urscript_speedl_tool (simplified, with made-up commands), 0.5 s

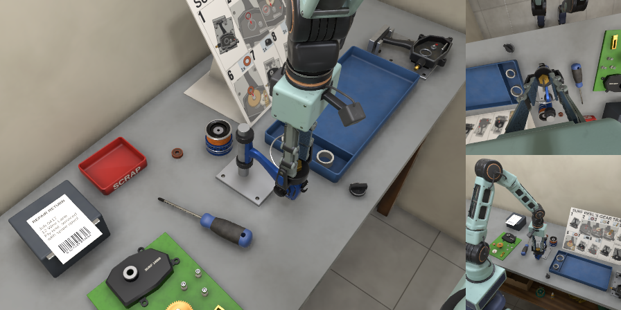R 97 601 475, 0 100 0, -55 0 -83, 31. Base. Camera 746, -1 78 62, 100 2 0

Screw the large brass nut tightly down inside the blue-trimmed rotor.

speedl(in_tool([0.001, 0.001, 0.001, 0.00, -0.01, -1.51]), a=5)
rq_move(197)
set_base([0.000, 0.000, 0.000])
